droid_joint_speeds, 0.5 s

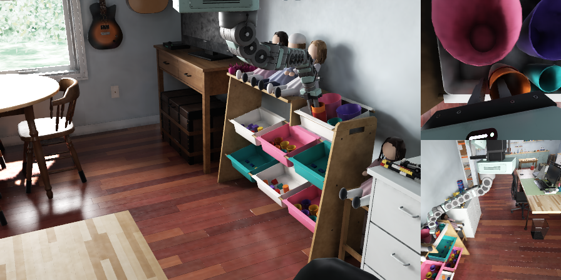R joints -13 26 -19 0 -21 -23 28, 669 434 837, 28 1 -96, 46 -88 12, 28. Torso joints 465. Base. Camera -347 -1822 1632, 17 91 -37, 98 -19 -1

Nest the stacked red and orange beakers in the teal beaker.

[-0.02, 0.00, 0.02, 0.00, 0.00, 0.00, -0.01, 0.87, 0.000, 0.000, 0.000, 0.000]
